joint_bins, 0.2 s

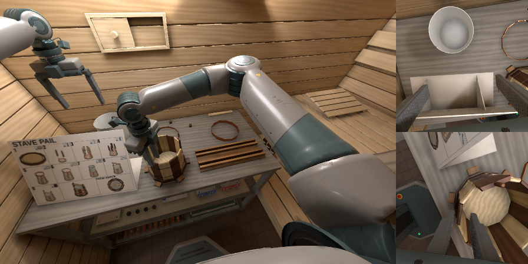R joints 97 6 -97 105 -85 82 39, 482 87 1037, 0 -1 -100, 86 -51 0, 30. L joints 105 37 -91 68 98 -102 31, 723 335 1198, 0 0 -100, 0 -100 0, 128. Torso joints 780. Base. Camera 136 -17 1508, 69 -17 -71, -24 -97 0

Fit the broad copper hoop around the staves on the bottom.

129 141 129 119 132 130 119 59 128 128 128 128 128 128 128 255 128 128 128 128
